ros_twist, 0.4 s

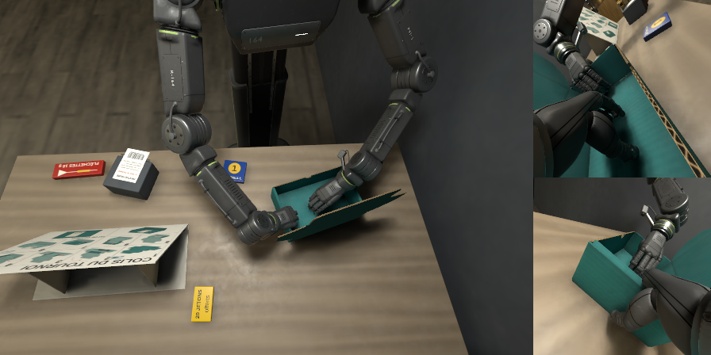R 462 -49 21, -13 7 -99, -20 98 10, 20, tips 13 26 104, 17 59 106, 4 58 105, -10 56 102, -23 54 92. L 426 94 15, 1 0 -100, -27 96 -1, 56, tips 11 -8 105, 17 -72 106, 3 -80 105, -11 -80 103, -23 -81 89. Base. Camera 675 -186 829, -41 13 -90, 23 97 4

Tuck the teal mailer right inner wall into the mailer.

right_twist: {linear: {x: 0.000, y: 0.000, z: -0.002}, angular: {x: 0.00, y: 0.00, z: 0.00}}
right_gripper: {position: 0.020}
right_thumb: {thumb_x: 0.001, thumb_y: -0.009, thumb_z: 0.002}
right_index: {index_x: 0.000, index_y: -0.012, index_z: -0.001}
right_middle: {middle_x: 0.000, middle_y: 0.000, middle_z: 0.000}
right_ring: {ring_x: 0.000, ring_y: -0.012, ring_z: 0.000}
right_little: {little_x: 0.000, little_y: -0.008, little_z: 0.000}
left_twist: {linear: {x: 0.000, y: 0.000, z: 0.000}, angular: {x: 0.00, y: 0.00, z: 0.00}}
left_gripper: {position: 0.069}
left_thumb: {thumb_x: 0.000, thumb_y: 0.000, thumb_z: 0.000}
left_index: {index_x: 0.000, index_y: 0.000, index_z: 0.000}
left_middle: {middle_x: 0.000, middle_y: 0.000, middle_z: 0.000}
left_ring: {ring_x: 0.000, ring_y: 0.000, ring_z: 0.000}
left_little: {little_x: 0.000, little_y: 0.000, little_z: 0.000}
cmd_vel: {linear: {x: 0.000, y: 0.000}, angular: {z: 0.000}}
